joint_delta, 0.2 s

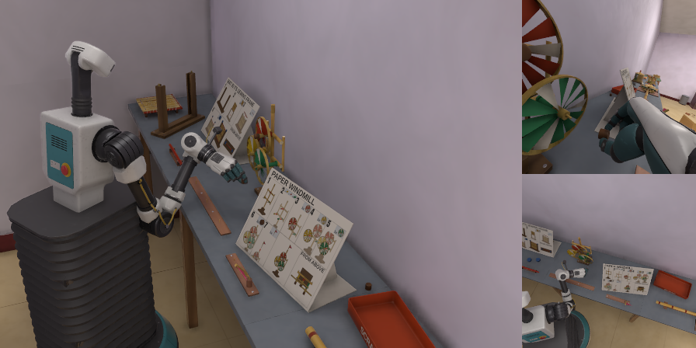R joints 21 2 125 -68 -104 74, 387 -398 927, 35 -49 -80, -30 -87 40, 4, tips 15 34 124, 16 62 125, 7 45 63, -10 42 56, -22 42 51. Torso joints 227. Base. Camera -1038 -1530 1917, 71 52 -47, 60 -80 1

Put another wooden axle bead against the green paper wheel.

R550439472435497575496t501512496i502488496m500500500r500500500l501499501 B500500500
